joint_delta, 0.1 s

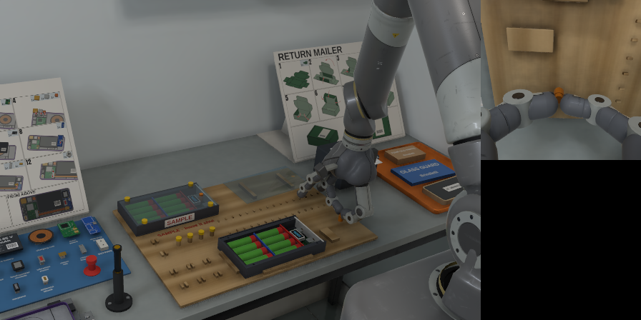R joints 7 37 -16 114 12 35 -49, 530 -172 34, 3 0 -100, 100 4 3, 1, tips 0 -15 158, 30 106 170, 0 10 160, -30 108 170. Torso joints 756. Camera -261 594 720, 75 -47 -47, -49 -87 7

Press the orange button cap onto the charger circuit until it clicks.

R463466487522485513529499t500505498i500492505m500493496r500496502
